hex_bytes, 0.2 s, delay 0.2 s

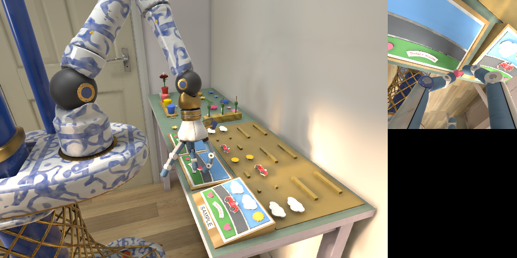R -8 421 592, 5 97 -24, 20 -25 -95, 79, tips 0 -1 143, 26 15 148, -97 56 127. Base. Camera 470, -1 44 90, 100 3 0

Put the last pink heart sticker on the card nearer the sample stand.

7F77F380980080080073D800800800800800800800800800800800800
